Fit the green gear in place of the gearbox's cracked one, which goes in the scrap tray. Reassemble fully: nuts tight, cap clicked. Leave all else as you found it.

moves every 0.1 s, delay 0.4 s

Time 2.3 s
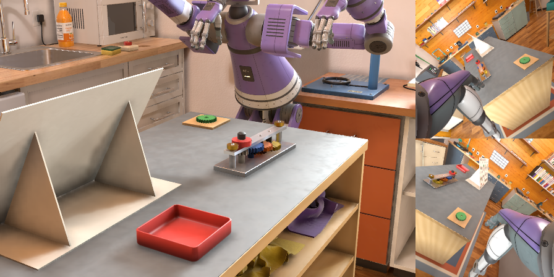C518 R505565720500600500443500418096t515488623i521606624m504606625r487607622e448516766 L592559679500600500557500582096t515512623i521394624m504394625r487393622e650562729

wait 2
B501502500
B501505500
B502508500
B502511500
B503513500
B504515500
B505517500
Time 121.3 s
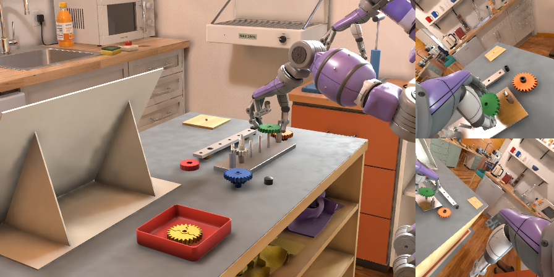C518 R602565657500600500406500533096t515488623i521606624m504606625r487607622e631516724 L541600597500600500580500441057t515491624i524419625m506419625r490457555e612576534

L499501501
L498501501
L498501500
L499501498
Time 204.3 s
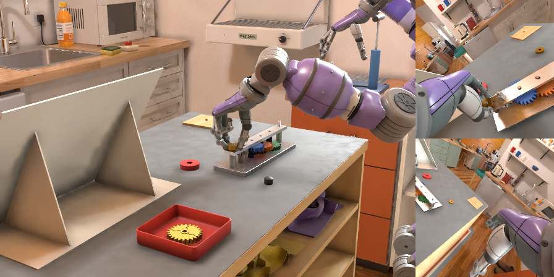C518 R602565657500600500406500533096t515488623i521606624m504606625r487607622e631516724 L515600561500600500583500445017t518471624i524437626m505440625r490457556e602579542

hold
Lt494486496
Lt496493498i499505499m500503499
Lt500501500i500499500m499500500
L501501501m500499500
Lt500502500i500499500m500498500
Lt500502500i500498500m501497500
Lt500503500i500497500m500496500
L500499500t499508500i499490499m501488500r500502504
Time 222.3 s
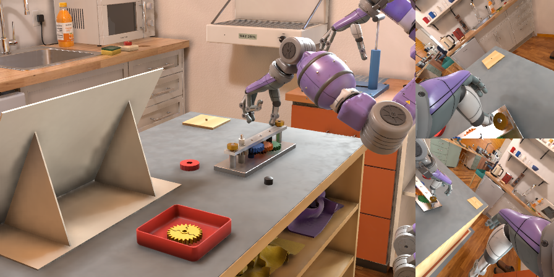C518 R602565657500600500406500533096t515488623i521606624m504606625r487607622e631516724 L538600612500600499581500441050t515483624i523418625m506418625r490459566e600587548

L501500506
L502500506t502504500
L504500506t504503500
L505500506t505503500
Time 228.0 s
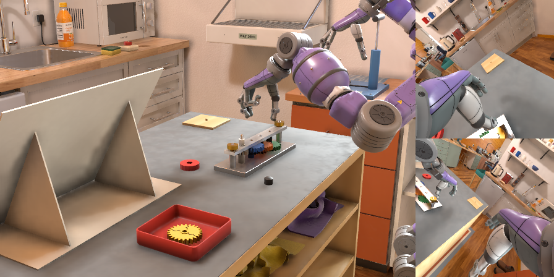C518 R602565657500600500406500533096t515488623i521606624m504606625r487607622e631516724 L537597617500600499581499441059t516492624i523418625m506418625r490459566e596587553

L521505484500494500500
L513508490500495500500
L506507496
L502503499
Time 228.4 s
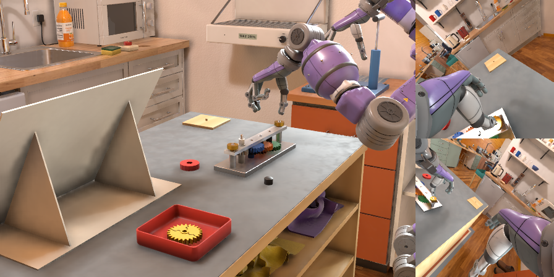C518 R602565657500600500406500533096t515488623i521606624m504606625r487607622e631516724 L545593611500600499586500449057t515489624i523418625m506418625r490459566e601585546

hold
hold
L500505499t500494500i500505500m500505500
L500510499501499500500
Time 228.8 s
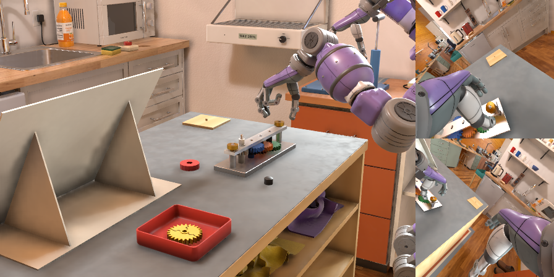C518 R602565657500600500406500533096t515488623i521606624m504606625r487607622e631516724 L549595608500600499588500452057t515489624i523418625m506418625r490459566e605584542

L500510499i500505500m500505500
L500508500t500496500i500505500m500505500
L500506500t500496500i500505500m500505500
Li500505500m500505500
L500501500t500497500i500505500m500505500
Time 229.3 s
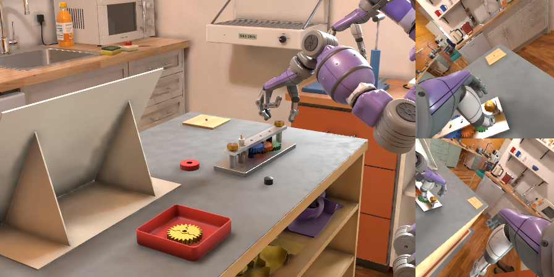C518 R602565657500600500406500533096t515488623i521606624m504606625r487607622e631516724 L549598608500600500588500453048t515485624i523422626m506422625r490459566e607585541

Lt500497500i500505500m500505500
Lt500497500i500505500m500505500
Lt500496500i500506500m500505500
Li500506500m500505500
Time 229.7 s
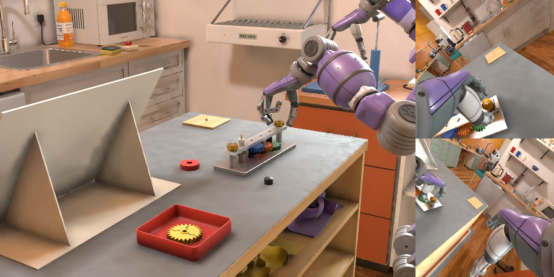C518 R602565657500600500406500533096t515488623i521606624m504606625r487607622e631516724 L549600608500600500588500453038t515481624i523428626m506428625r490459566e608585540

Lt500496500i500506500m500505500
Lt500496500i500506500m500505500
Lt500496500i500501499m500505500
Lt500496500i500500499m500500499
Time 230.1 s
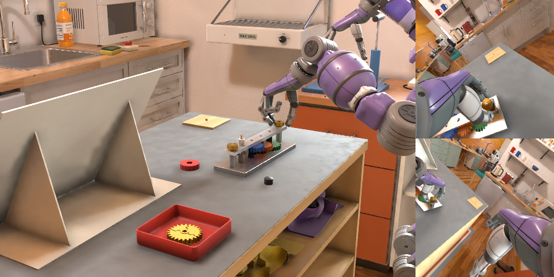C518 R602565657500600500406500533096t515488623i521606624m504606625r487607622e631516724 L549600608500600500588500453028t515477624i523434626m506434625r490459566e608585540

Lt500495499i499505498m500503498
Lt501490497i499509498m500505497r500500497
Lt501490497i499510498m500507498
L500500500500501500500r500500497
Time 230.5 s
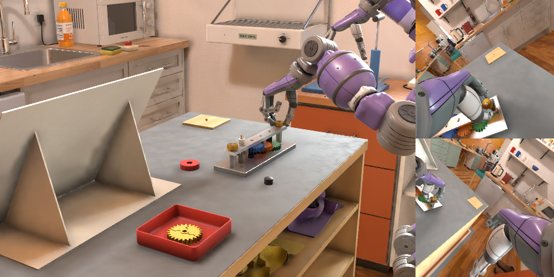C518 R602565657500600500406500533096t515488623i521606624m504606625r487607622e631516724 L549600608500600500588500453021t515474624i524437626m506438626r490459566e607585540

L500500500500508500500t501490498r500500497
L501500500500515500500t501488497
L501500500500517500500t501485496i498509497m500506497r500500497
L501500500500517500500t500484496i498511497m500507497r500499497
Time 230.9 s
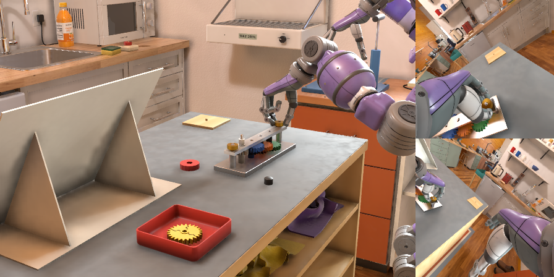C518 R602565657500600500406500533096t515488623i521606624m504606625r487607622e631516724 L549600608500600500588500453019t515473624i524439626m506439625r490459563e608585540

L501500500500517500500
L501500500500516500500i498512496r500499498
L501500500500512500500r500499498
L501500501500508500500
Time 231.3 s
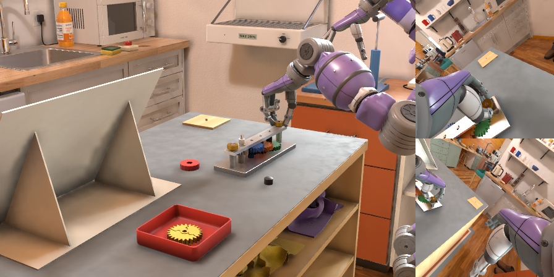C518 R602565657500600500406500533096t515488623i521606624m504606625r487607622e631516724 L549600608500600500575500434018t517472624i524438626m506440625r490459559e608585539

L501500501500507500500t496485496m500505498r500499499
L502500500500506499500
L500500500500498500500
hold
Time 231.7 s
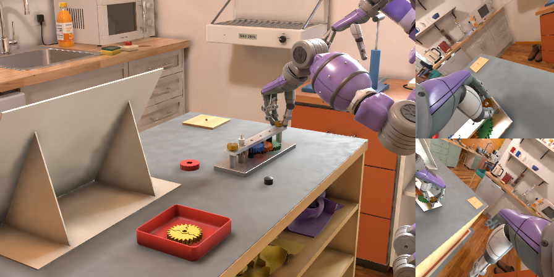C518 R602565657500600500406500533096t515488623i521606624m504606625r487607622e631516724 L549600608500600501563501422018t519472624i524438626m506441625r490458556e608585540

Lt495485495
hold
hold
Lt497491498i499507498m500502499
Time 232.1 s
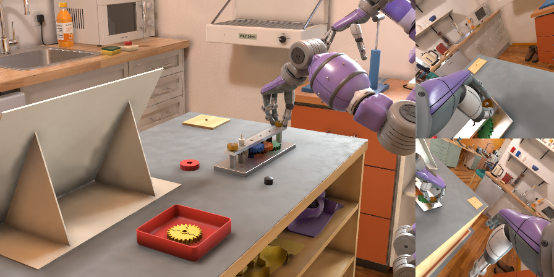C518 R602565657500600500406500533096t515488623i521606624m504606625r487607622e631516724 L549600608500600501562501422018t518472624i523438626m506441625r490457556e608585540

L500501500t500499500i500501500m500501500
Lt500501500i500499500m500499500
Lt500501500i500498500m500498500
Lt500502500i500498500m500497500
L501500500t500502500i500497500m500497500
L501498500t499507500i500491499m500488500r500501503
L500496500t498512500i500487499m500484500r500501505
L500493500t498516500i500484499m500482500r500501505
L498491499500499500500t498517500i500483500m500483500r500501505
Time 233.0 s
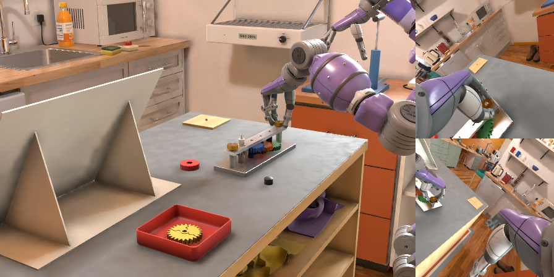C518 R602565657500600500406500533096t515488623i521606624m504606625r487607622e631516724 L549600608500600501562501422024t518475624i524435626m506438625r490457556e608585540

L491489494500496500500t499511500m500488500r500501505
L483490489500493500500t499505500r500501504
L472495482500489500500
L462500476500486500500
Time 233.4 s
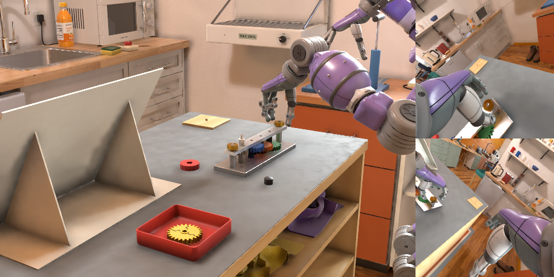C518 R602565657500600500406500533096t515488623i521606624m504606625r487607622e631516724 L549598608500600501562501422059t516491625i524417625m506418625r490459562e607584540

L459503474500485500500
L458504473499484500500
L459504473499484501500
L458504472499484501500
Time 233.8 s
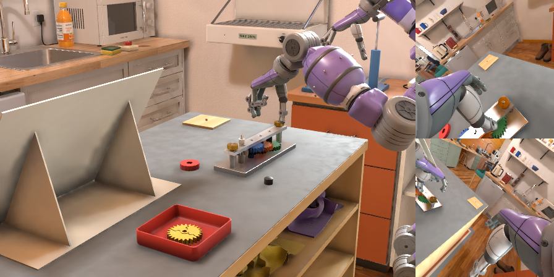C518 R602565657500600500406500533096t515488623i521606624m504606625r487607622e631516724 L537595601500600501574501432071t515496625i524411626m506411625r490460566e604583543

L457504472499484501500
L457504473500484501500
L457504473500484501500
L457505472499484501500
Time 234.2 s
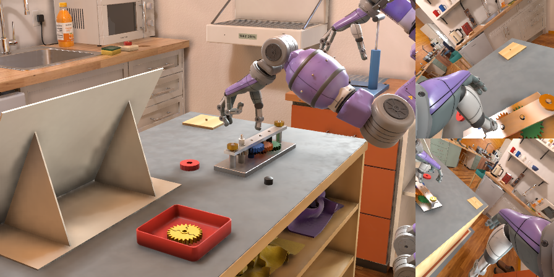C518 R602565657500600500406500533096t515488623i521606624m504606625r487607622e631516724 L519597589501600500587500451071t515496625i524411626m506411625r490460566e598583548

L460510474498484501500
L466516478499485501500
L477519485499489501500
L488519492499492501500
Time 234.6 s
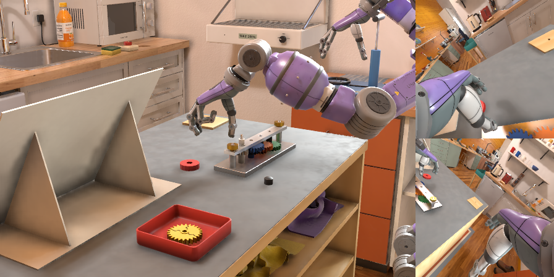C518 R602565657500600500406500533096t515488623i521606624m504606625r487607622e631516724 L501599578501600501596499473071t515496625i524411626m506411625r490460566e590579557

L496514497
L499508499499498501500
L499503500
hold
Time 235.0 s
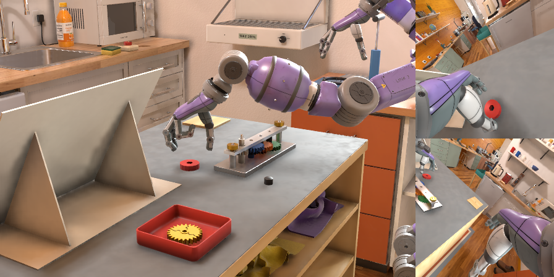C518 R602565657500600500406500533096t515488623i521606624m504606625r487607622e631516724 L490606571501600500599499490071t515496625i524411625m506411625r490460566e585577564

L500501500
hold
hold
hold
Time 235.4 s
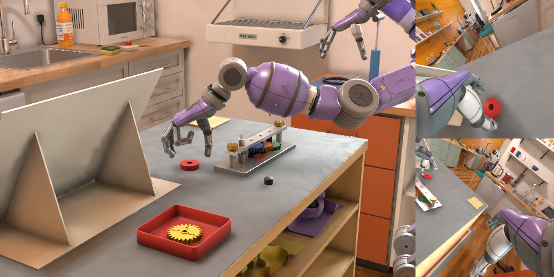C518 R602565657500600500406500533096t515488623i521606624m504606625r487607622e631516724 L490608571500600500600500492071t515496625i524411625m506411625r490460566e585578564

L499507500t500496500i500505500m500505500
L498513500
L499514500t500496500m500505500
L499510500t500496500i500505500m500505500
L500507500t500496500i500505500m500505500
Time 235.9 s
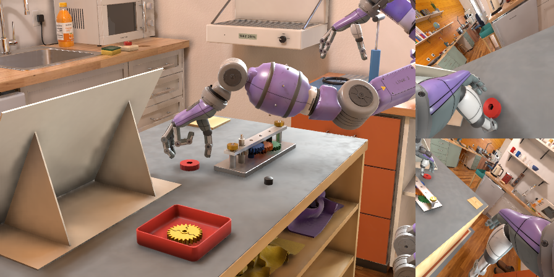C518 R602565657500600500406500533096t515488623i521606624m504606625r487607622e631516724 L490609571500600500600500492070t515496625i524411625m506411625r490460566e586579564

L500504500t500496500i500505500m500505500
L500502500t500496500i500505500m501505500
Lt500496500i500505500m501505500
Lt500496500i500505500m500505500
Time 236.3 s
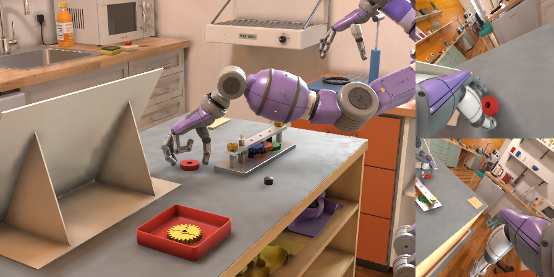C518 R602565657500600500406500533096t515488623i521606624m504606625r487607622e631516724 L489614571500600500600500491059t515491625i524417626m506418625r490460566e586580565

Lt500496500i500505500m500505500
Lt500495500i500505500m500505500
Lt499500500i500506500m500499500
Lt500496499i500502499m500501499
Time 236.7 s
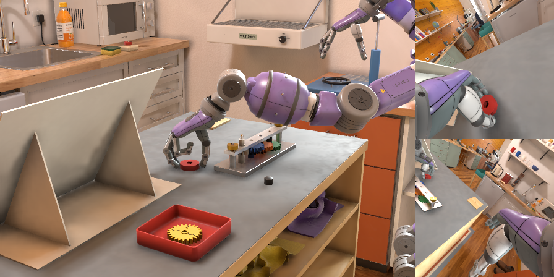C518 R602565657500600500406500533096t515488623i521606624m504606625r487607622e631516724 L489615571500600500600500492048t515486625i524424626m507424625r490460566e586581565

Lt501490499i500503499m500504499r500500498
Lt502484498i499504499m500506499r500500497
Lt501486498i499506499
L500499500t501486498i499508499m499508498r500500497
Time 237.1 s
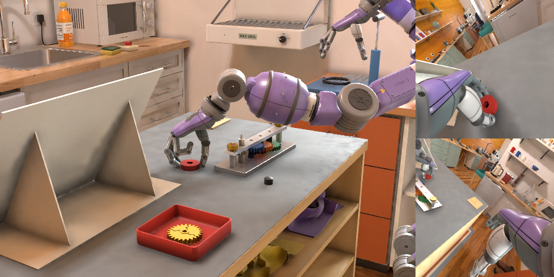C518 R602565657500600500406500533096t515488623i521606624m504606625r487607622e631516724 L489615571500600500600500491044t515486625i524428626m506426625r490460566e586581565

L500498500r500500497
L500495500500501500500
L501486500500504500500r500500497
L503476500500507500500
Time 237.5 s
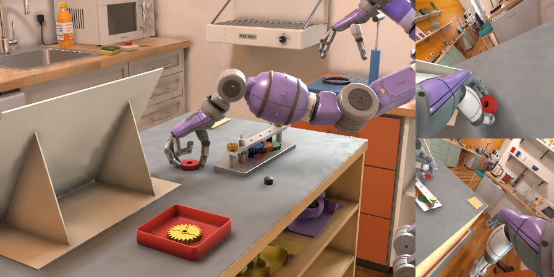C518 R602565657500600500406500533096t515488623i521606624m504606625r487607622e631516724 L489615571500600500600500492042t515484624i524427625m507427625r490460563e586581565

L510465499500511500500t501488498i499506498m500506498r500499497
L519458500500515500500t501490499i499505499
L532463500500517500500i499506499r500499498
L544473499500517500500t500488498r500499499e524503465
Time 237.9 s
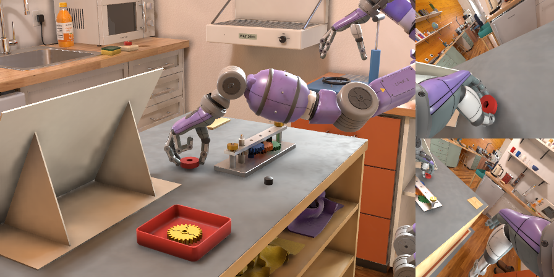C518 R602565657500600500406500533096t515488623i521606624m504606625r487607622e631516724 L490611571500600500599500488042t515484624i524428626m506427625r490459559e585578564

L550482498500517499500t500486498i500507499r500499499
L552487499500517499500t500485498m500506499r500499499
L541496500501514499500
L528503500501510498500m500507498
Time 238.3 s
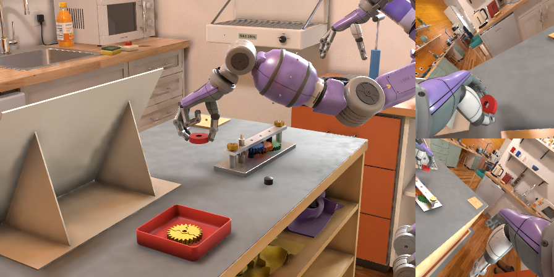C518 R602565657500600500406500533096t515488623i521606624m504606625r487607622e631516724 L500595571499600499594501466042t516485624i523428625m506428625r490458557e591577554

L514506500501506498500t501486498
L504505500
L501503500t501488498i499506499m500506498
hold
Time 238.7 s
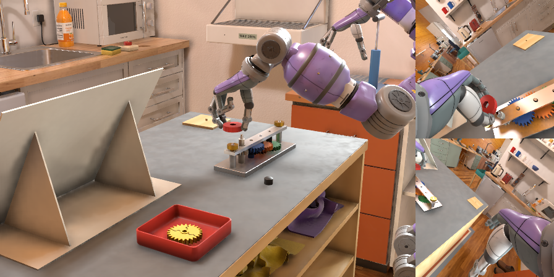C518 R602565657500600500406500533096t515488623i521606624m504606625r487607622e631516724 L519591570498600499585501447042t515484624i524428626m506427626r490457556e602578542

hold
hold
L500501500
L500502500500499501500
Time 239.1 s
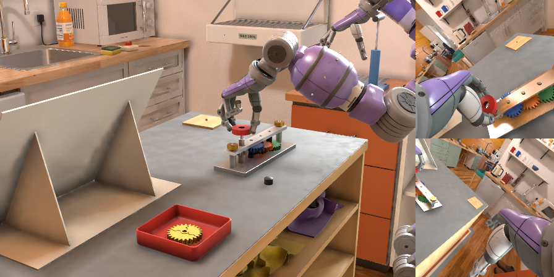C518 R602565657500600500406500533096t515488623i521606624m504606625r487607622e631516724 L521592570500600500583500444042t515484624i524428626m506427625r490457555e603578541

L500503500
L500504499
L500505500
L500506500
L500505500t502487499
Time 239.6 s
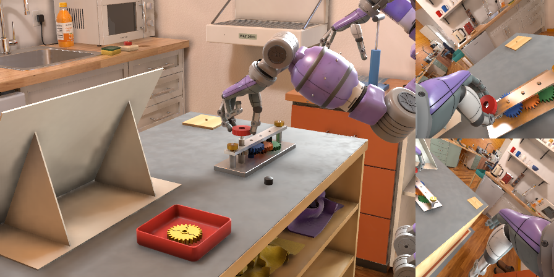C518 R602565657500600500406500533096t515488623i521606624m504606625r487607622e631516724 L521593570499600500583500445042t515484624i524428626m506427625r490457555e604579541

L500504500
L500503500
L500503500
L500504500
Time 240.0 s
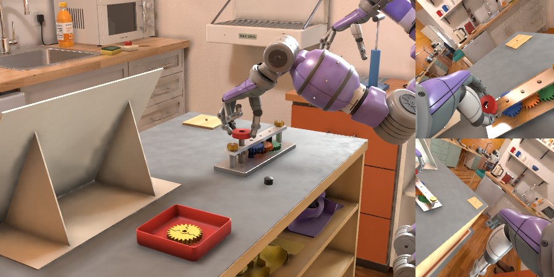C518 R602565657500600500406500533096t515488623i521606624m504606625r487607622e631516724 L521595570499600500583500445042t515484624i524428626m506427625r490457555e605579540

L500505500
L500505500
L500505500
L500505500
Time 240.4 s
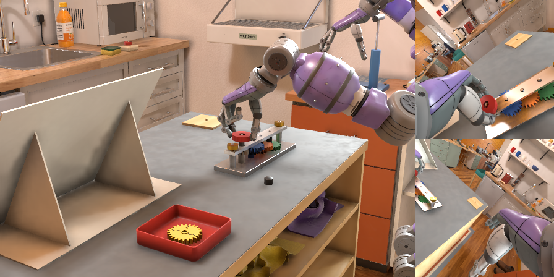C518 R602565657500600500406500533096t515488623i521606624m504606625r487607622e631516724 L521597570499600500583501445042t516484625i524428626m506427625r490457555e605580540

L500503500
hold
hold
L500501500t500494499i499503499m500503499
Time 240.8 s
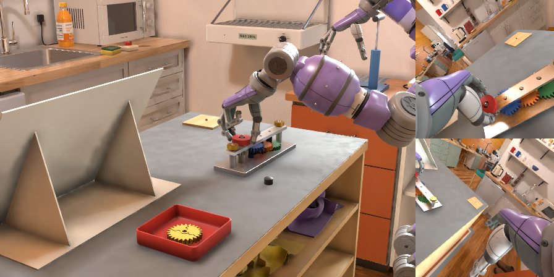C518 R602565657500600500406500533096t515488623i521606624m504606625r487607622e631516724 L521599570499600500583501445042t516484625i524428626m506427625r490457555e606581540

Lt500499500i500501500m500501500
L500501500t500501500i500499500m500499500
Lt500501500i500498500m500498500
Lt500502500i500497500m500497500
Lt500503500i500497500m500497500
L500497500t500505500i500492500m500493500r500501504
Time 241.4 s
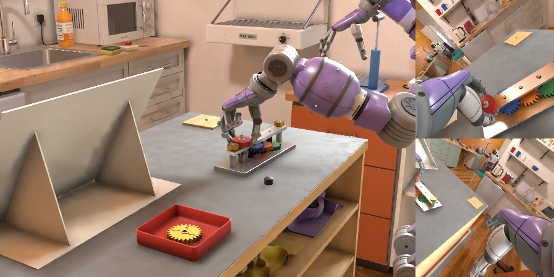C518 R602565657500600500406500533096t515488623i521606624m504606625r487607622e631516724 L521600570499600500583501445044t515486625i524427626m506427625r490457555e606581540

L500493500t500502500r500503506
L500488500t500500499i500496500r500503507
L501484499500501500500t500498500i500499500r500501506
L505481491500505500500r500500504
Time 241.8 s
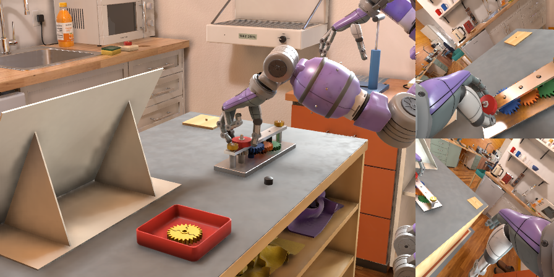C518 R602565657500600500406500533096t515488623i521606624m504606625r487607622e631516724 L521600570499600500583501445052t515489625i524423626m506422625r490457556e606581540

L511481480500510500500
L518487468501514500500r500500502
L522497461500517499500r500500501
L523506458500518499500
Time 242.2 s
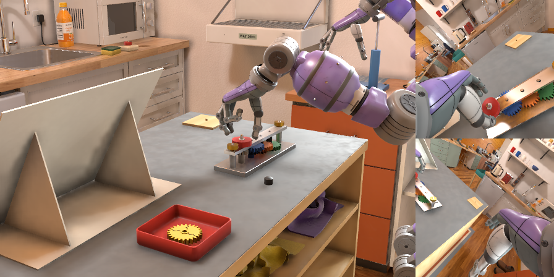C518 R602565657500600500406500533096t515488623i521606624m504606625r487607622e631516724 L522593568499600500582501442055t515488624i524418626m506418625r490460564e605578540

L522516462500518499500
L516529473500517500500
L510538483500516500500
L504535492499513499500
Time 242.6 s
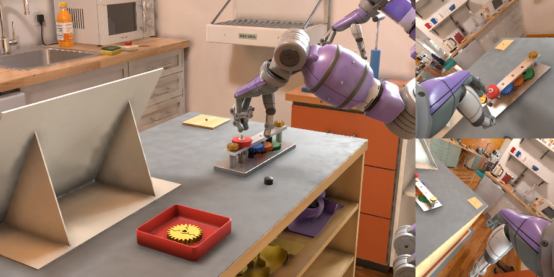C518 R602565657500600500406500533096t515488623i521606624m504606625r487607622e631516724 L531591553499600500565501424055t515488625i524418626m506418625r490460566e610574535

L501524498499509499500
L500514500
L501508500500502500500
L500504500
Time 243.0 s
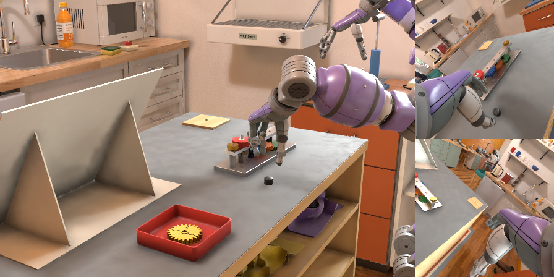C518 R602565657500600500406500533096t515488623i521606624m504606625r487607622e631516724 L535605544499600501546501411055t515488625i524418626m506418625r490460566e612577534

L500502500
hold
L500500500
hold
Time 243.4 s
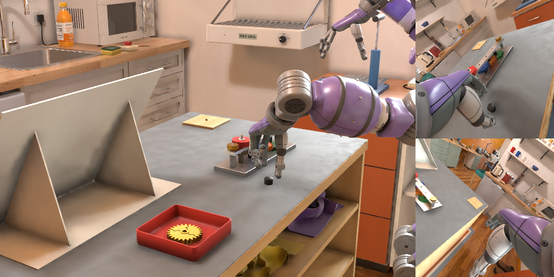C518 R602565657500600500406500533096t515488623i521606624m504606625r487607622e631516724 L535609544500600501542501409055t515488625i524418626m506418625r490460566e611578535

hold
L499507500499500499500t500495500i500505500m500505500
L498513500
L498513501i500505500m500505500
L500509500t499496500i500505500m500505500
L500506500t499496500i500505500m500505500
